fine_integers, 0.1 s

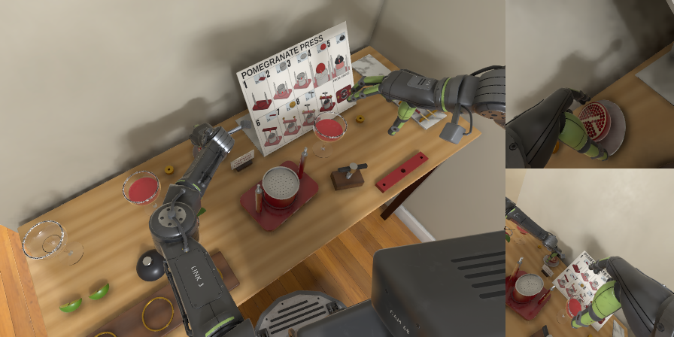R 428 -188 388, 28 17 -95, 81 50 32, 96, tips 15 -9 124, 24 103 125, 7 103 125, -10 40 66, -21 39 59. L 709 149 43, 11 3 -99, -96 -26 -11, 96, tips 15 10 123, 24 -104 125, 6 -105 125, -10 -40 66, -22 -39 59. Base. Camera 96 190 915, 48 -15 -87, -33 -94 -2
42850,-18757,38769,14397,25735,4246,9600,1543,-927,12372,2396,10345,12498,687,10306,12536,-983,3990,6597,-2149,3941,5923,70933,14928,4311,-24304,18499,-1029,9600,1497,1012,12344,2407,-10403,12458,642,-10506,12504,-970,-4027,6603,-2167,-3861,5940,0,0,0

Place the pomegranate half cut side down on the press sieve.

42849,-18747,38771,14397,25736,4246,9557,1543,-959,12445,2388,10345,12470,682,10324,12534,-991,4009,6537,-2130,3943,5901,70935,14930,4312,-24304,18499,-1028,8537,1493,234,12399,2410,-9666,12506,642,-9901,12505,-974,-4041,6538,-2150,-3862,5943,3,0,1
